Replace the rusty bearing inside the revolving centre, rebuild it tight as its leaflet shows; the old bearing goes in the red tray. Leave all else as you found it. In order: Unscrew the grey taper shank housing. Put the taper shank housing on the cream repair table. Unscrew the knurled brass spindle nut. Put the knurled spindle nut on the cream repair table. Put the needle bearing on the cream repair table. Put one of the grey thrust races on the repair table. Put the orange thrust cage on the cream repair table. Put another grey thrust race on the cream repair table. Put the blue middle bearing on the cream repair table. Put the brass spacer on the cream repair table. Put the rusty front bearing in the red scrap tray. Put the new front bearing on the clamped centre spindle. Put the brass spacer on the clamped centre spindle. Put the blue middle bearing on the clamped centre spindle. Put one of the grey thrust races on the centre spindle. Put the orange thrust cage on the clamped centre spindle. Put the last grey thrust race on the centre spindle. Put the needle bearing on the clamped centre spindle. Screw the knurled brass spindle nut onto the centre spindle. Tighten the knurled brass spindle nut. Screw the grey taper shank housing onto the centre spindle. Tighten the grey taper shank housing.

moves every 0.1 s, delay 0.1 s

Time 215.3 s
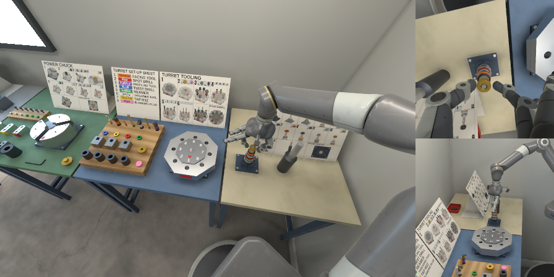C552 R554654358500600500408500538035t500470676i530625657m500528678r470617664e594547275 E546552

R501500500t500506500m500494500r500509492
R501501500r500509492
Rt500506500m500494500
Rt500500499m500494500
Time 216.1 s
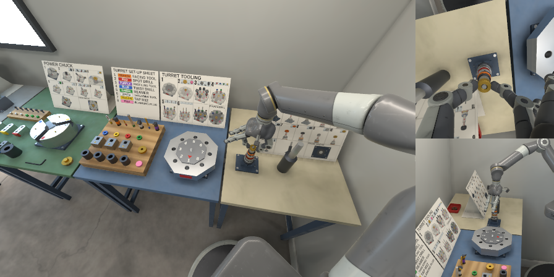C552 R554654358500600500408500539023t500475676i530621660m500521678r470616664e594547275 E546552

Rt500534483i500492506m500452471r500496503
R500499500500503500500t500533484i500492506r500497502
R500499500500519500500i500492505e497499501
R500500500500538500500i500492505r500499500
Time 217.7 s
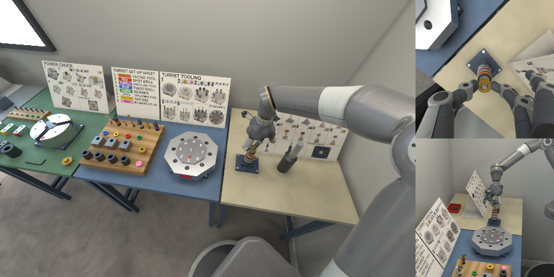C552 R554655358500600500588500547022t500476675i530594676m500521678r470601674e577539274 E546552

R500499499500534500500
R500499499500534501500e495498499
R500499499500534501500
R500499500500534500500
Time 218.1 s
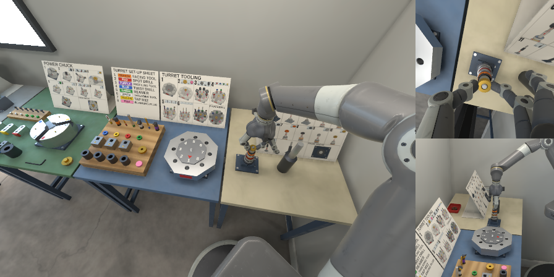C552 R554655358500600500600500497022t500476675i530594676m500521678r470601674e574538273 E546552

R500499500500534500500
R500499500500532500500
R500500499500520500500
R501500500500508500500
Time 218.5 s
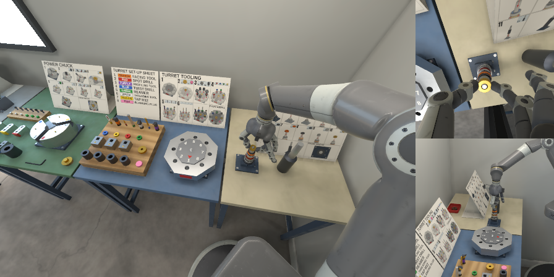C552 R554655358500600500590500456022t500476675i530594676m500521678r470601674e570537273 E546552

hold
hold
R501499502500511500500
R501499502500523500500
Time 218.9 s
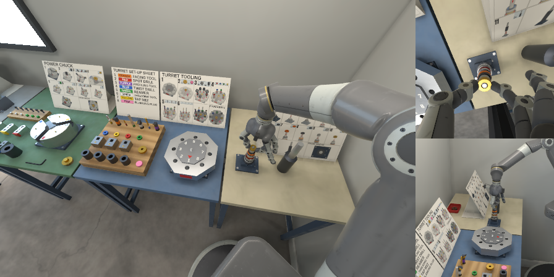C552 R554655357500600499586500448021t500476675i530594676m500521678r470601674e569537273 E546552

R502500502501527500500
R503500502501526500500e498499499
R503500502500517500500
hold
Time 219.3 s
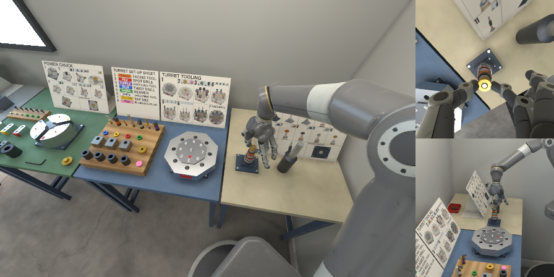C552 R554655358500600500565500424022t500476675i530594676m500521678r470601674e568536273 E546552

hold
R502499501t500525490m500462481r500505497
Rt500509497m500486495r500502499
R503498501t500499500m500501500r500501500
R502496501t500498500m500502500r500499500
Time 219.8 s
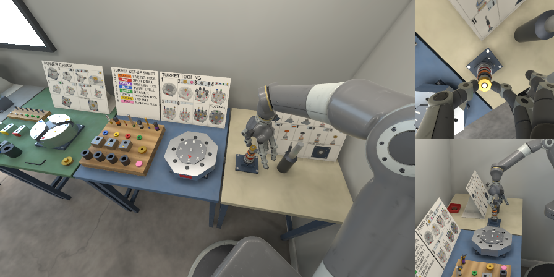C552 R554654358500600499563499423023t500476675i530594676m500522678r470602674e568537273 E546552

R502489500t500497500m500502500
R502480500t500497500m500503500
R507467499t500488500i500514493m500512500r500512493
R512459498500497500500t500489500i500517491m500512500r500516489
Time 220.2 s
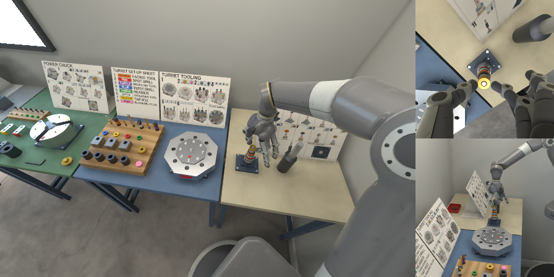C552 R555648358500600500563500422031t500471676i530594676m500526678r470602674e567534269 E546552

R517464497500484500500i500521488r500513491
R518477497500470500500i500514490
R517488498499460500500i500512491r500513490
R514492499499455500500i500509493r500511491
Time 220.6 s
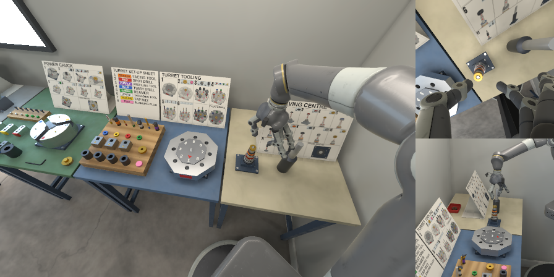C552 R561635357500600501579500439051t500462676i530615664m500536678r470613667e568532264 E546552

R513494499500454500500e514501497
R513495498500454501500r500504496
R515495497499455500500
R515496498500455500500r500502498
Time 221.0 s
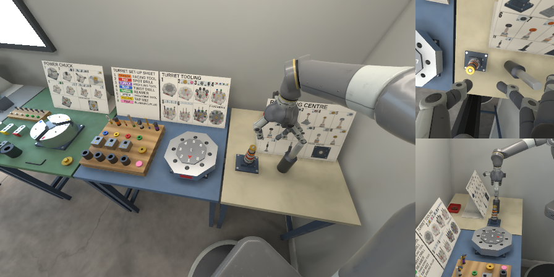C552 R567632356500600500600500504052t500461676i530625657m500536678r470623658e573532263 E546552

R516497498500455500500r500504496
R518498497500455500500
R518498497500455500500
R518498497500455500500
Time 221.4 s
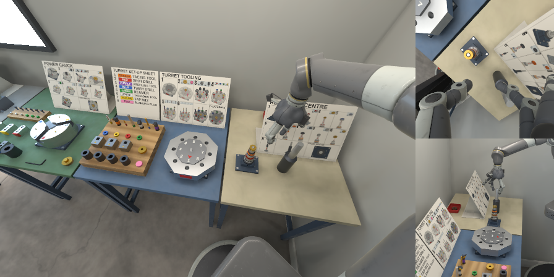C552 R575631355500600500568500573052t500461676i530624657m500536678r470622660e579533261 E546552

R519498497500455500500e516505497
R520499498499456500500e517506497
R520499498499456500500e516505498
R518499498500455500500e518505496
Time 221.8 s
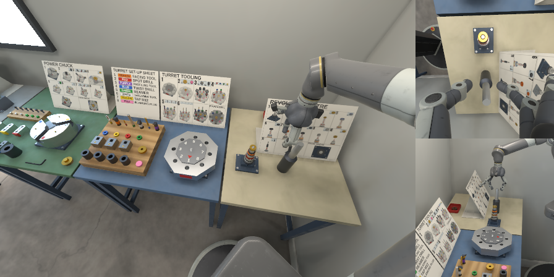C552 R584630355500600500506500600052t500461676i530624657m500536678r470622660e586534259 E546552

R519499496500454500500e520507495
R520499497500453500500e519507495
R518500498500453500500e517507496
R516500498500453499500e515506497
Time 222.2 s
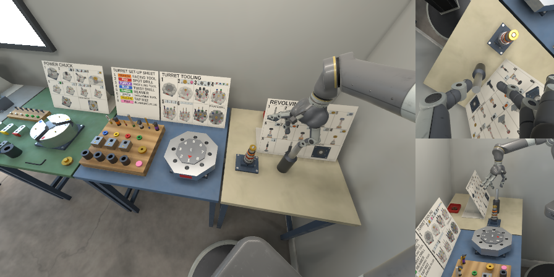C552 R592629354500600500439500579052t500461676i530624657m500536678r470622660e594538257 E546552

R514501498500455499500
R512502498500460500500
R511507498500475500500
R511510499500491500500
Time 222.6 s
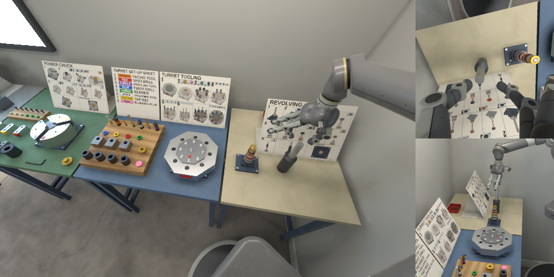C552 R597630353500600500405500532052t500461676i530624657m500536678r470622660e599540256 E546552

R506508499
hold
hold
R500499500
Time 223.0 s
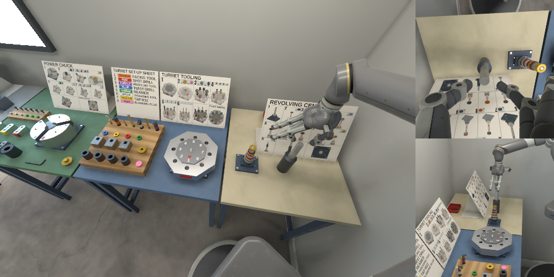C552 R600633352500600500403500524052t500461676i530624657m500536678r470622660e601541256 E546552

Rt500503500m500496500r500503497
R500506500t500505500m500494500
R500513500
R500521500t500505500m500494500
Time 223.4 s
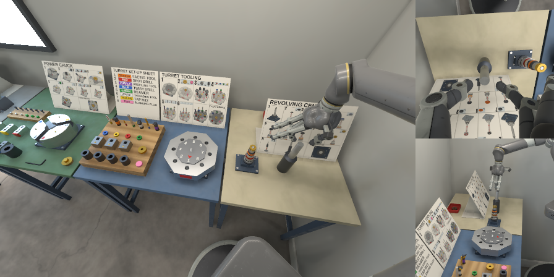C552 R601634353500600500403500525047t500463676i530624657m500534678r470621660e601541257 E546552

R500528500t500505500m500494500
R500532499t500505500m500494500
R500532500t500505500m500494500e511512507
R500526500t500505500m500494500e510511506
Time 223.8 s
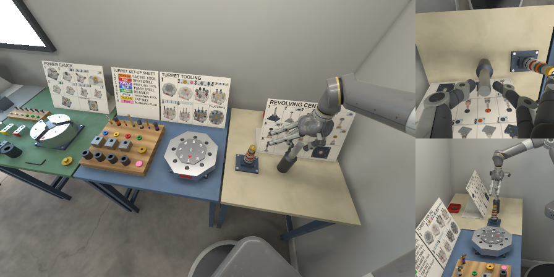C552 R601645352500600500403500525034t500469676i530624657m500527678r470621660e604544259 E546552

R500517500t500505500m500494500
R500508499t500505500m500499500
Rt500501500m500498499
Rt500511496i500498501m500481492r500502498
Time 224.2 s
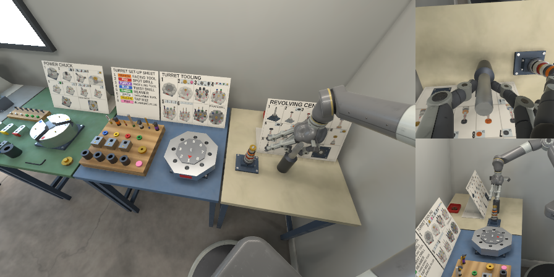C552 R601653353500600500403500525026t500473676i530624657m500523679r470621660e607547261 E546552

R500501500t500522491i500495504m500463482r500499501
Rt500532485i500493506m500451471r500495504
Ri500492506r500493505
Rt500531485i500492506r500492506
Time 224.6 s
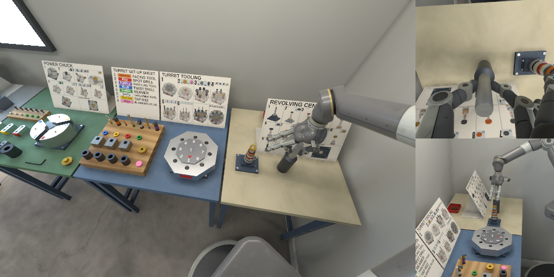C552 R601654352500600500403500524022t500475675i530619662m500521677r470617664e607547261 E546552

R500499500i500492506r500492505
R500494500i500492505r500492505
R500487500i500492505r500493504
R499474500i500492505r500492504
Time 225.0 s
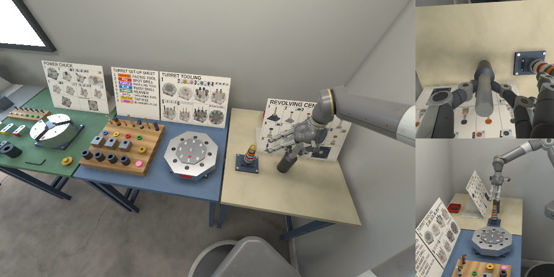C552 R600654352500600500403500524022t500476675i530610668m500521677r470608670e607547261 E546552

R497462500i500492505r500493504
R492450501i500492504r500493503
R486447502r500494503
R478449503
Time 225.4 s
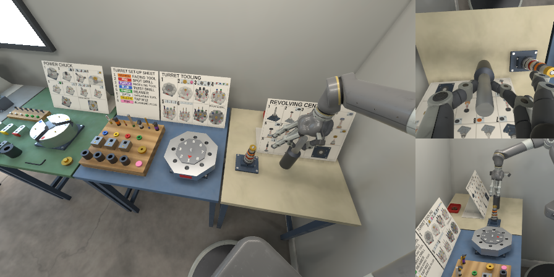C552 R598637353500600500403500525022t500476675i530599675m500521678r470598675e600541257 E546552

R471454503i500497501r500497501e484490500
R465460504e484492502
R460467505e482492506
R456472506e481494508
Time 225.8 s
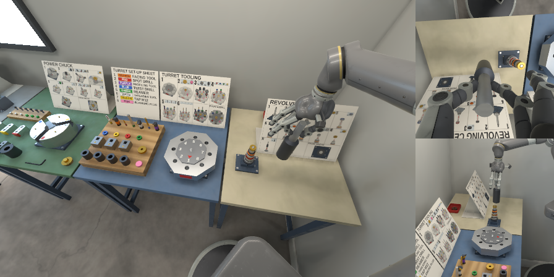C552 R587621354500600500403500525022t500476675i530596676m500521678r470594676e594537256 E546552

R454476506e482496510
R454478506e483497511
R455479506500500500500e484498512
R461485505e486499511
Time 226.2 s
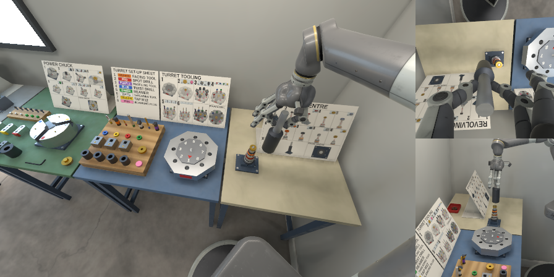C552 R565611357500600500403500525022t500476675i530595676m500521678r470594676e585535261 E546552

R469492503
R482499501
R493505500
R499504500
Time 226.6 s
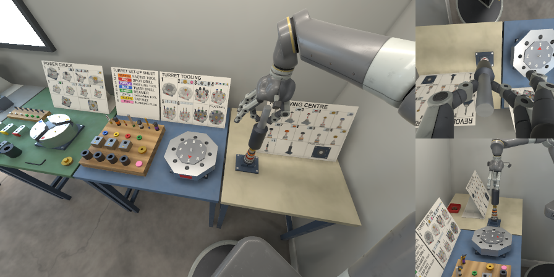C552 R553609358500600500403500525022t500476675i530595676m500521678r470594676e582535264 E546552

hold
hold
hold
hold
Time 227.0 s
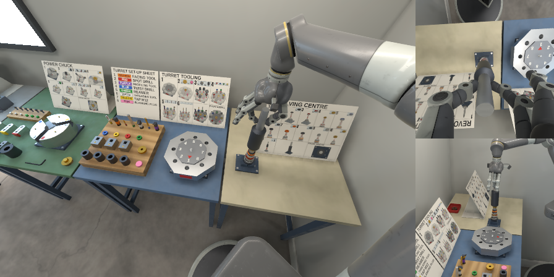C552 R553611358500600500403500525022t500476675i530595676m500521678r470594676e583536264 E546552

hold
R500496498
hold
hold
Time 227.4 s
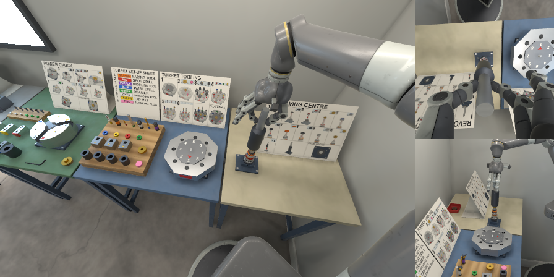C552 R553611358500600500403500525022t500476675i530595676m500521678r470594676e583536264 E546552

hold
R501501499
R501507498
R501517498
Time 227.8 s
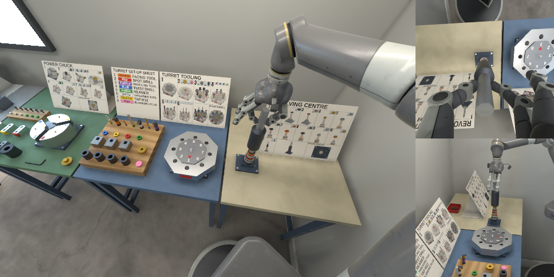C552 R553613358500600500403500525022t500476675i530595676m500521678r470594676e583536264 E546552

R500525499
R500529499
R500527499
R500519499
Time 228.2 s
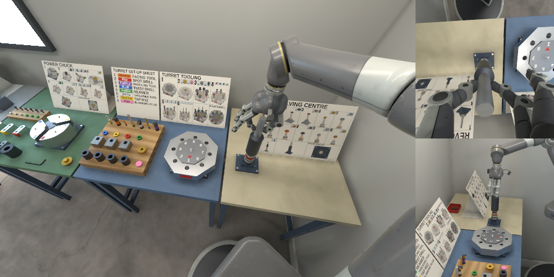C552 R553624358500600499403500525022t500476675i530595676m500521678r470594676e585538266 E546552

R500510499
R500502499
hold
hold
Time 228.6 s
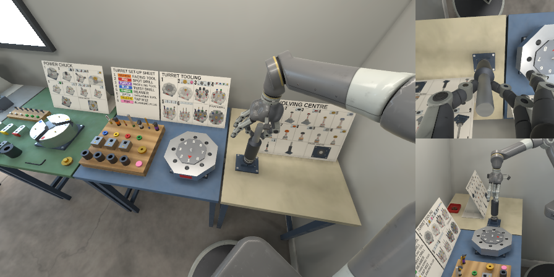C552 R553631358500600500403500525022t500476675i530595676m500521678r470594676e587539268 E546552

hold
R500498500
R500500500
R500501499
